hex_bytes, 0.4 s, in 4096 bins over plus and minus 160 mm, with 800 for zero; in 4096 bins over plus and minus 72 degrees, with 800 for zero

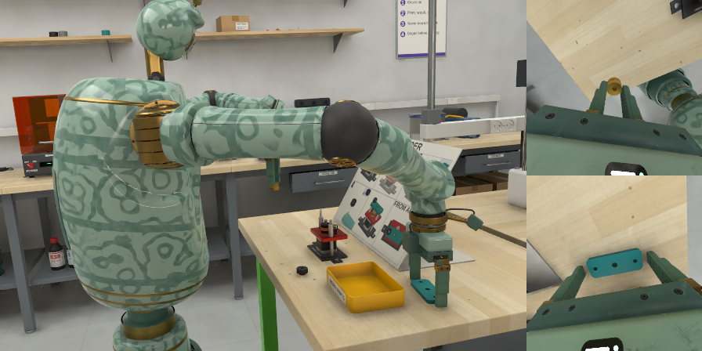R 303 399 819, 0 100 0, 6 0 -100, 110. L 17 264 1302, 0 100 0, -44 0 -90, 25. Base. Camera 1262, -1 19 98, 100 6 0

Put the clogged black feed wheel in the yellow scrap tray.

7E37D64C880280184F715800800800800800800FDE800800800
